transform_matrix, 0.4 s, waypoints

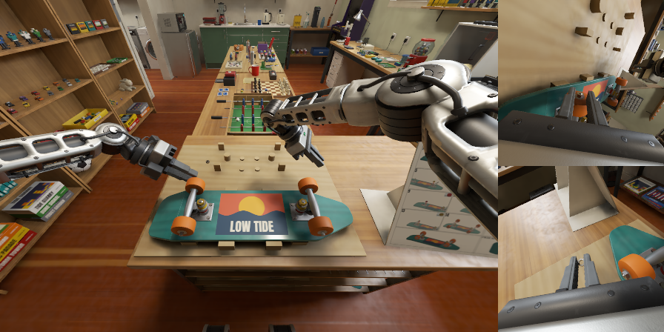R 502 -222 112, -23 -73 -64, -95 31 0, 12. L 452 174 97, 0 -76 -65, 0 -65 76, 22. Base. Head 0 45. Camera 121 0 471, 71 0 -71, 0 -100 0
right matrix: -0.200 -0.951 -0.235 0.502 -0.612 0.309 -0.728 -0.222 0.765 -0.002 -0.644 0.112; gripper: 0.012
left matrix: 1.000 -0.002 0.001 0.452 -0.001 -0.652 -0.758 0.174 0.002 0.758 -0.652 0.097; gripper: 0.022
base: 0.000 0.000 0.000
head: -0.002 0.786

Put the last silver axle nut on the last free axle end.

right matrix: -0.201 -0.951 -0.234 0.502 -0.614 0.308 -0.727 -0.223 0.763 -0.002 -0.646 0.112; gripper: 0.000
left matrix: 0.972 -0.230 0.046 0.479 -0.110 -0.620 -0.777 0.191 0.207 0.750 -0.628 0.106
head: -0.004 0.784
